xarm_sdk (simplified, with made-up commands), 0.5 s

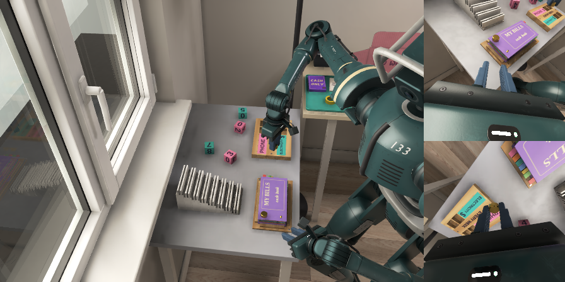R 245 -382 96, -4 -5 -100, 82 57 -6, 21. L 341 -23 70, 21 -80 -57, -97 -26 0, 25. Base. Camera 730 650 1161, -17 -72 -68, -96 28 -5
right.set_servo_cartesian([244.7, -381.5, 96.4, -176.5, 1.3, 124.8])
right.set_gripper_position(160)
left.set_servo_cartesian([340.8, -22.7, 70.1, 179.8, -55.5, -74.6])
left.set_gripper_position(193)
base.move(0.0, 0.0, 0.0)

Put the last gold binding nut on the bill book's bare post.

right.set_servo_cartesian([291.4, -246.8, 88.7, -183.5, 1.5, 171.9])
right.set_gripper_position(81)
base.move(-0.1, -0.1, 0.0)
